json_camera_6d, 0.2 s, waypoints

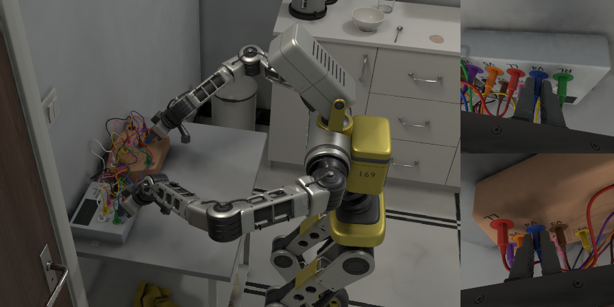R -278 -58 2151, -61 42 67, -37 60 -71, 11. L -328 168 1887, -58 38 72, -45 58 -68, 10. Base. Camera 1436, 1 -76 -65
{"right": {"position": [-0.278, -0.058, 2.151], "rotation": [0.705, 0.677, 0.212, -0.367, 0.604, -0.707], "gripper": 0.011}, "left": {"position": [-0.328, 0.168, 1.887], "rotation": [0.677, 0.717, 0.166, -0.450, 0.582, -0.677], "gripper": 0.010}, "base": [0.000, 0.000, 0.000]}

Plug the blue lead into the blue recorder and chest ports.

{"right": {"position": [-0.276, -0.044, 2.162], "rotation": [0.728, 0.660, 0.185, -0.367, 0.604, -0.707], "gripper": 0.000}, "left": {"position": [-0.326, 0.183, 1.898], "rotation": [0.702, 0.698, 0.138, -0.445, 0.583, -0.680], "gripper": 0.000}, "base": [0.000, 0.000, 0.000]}
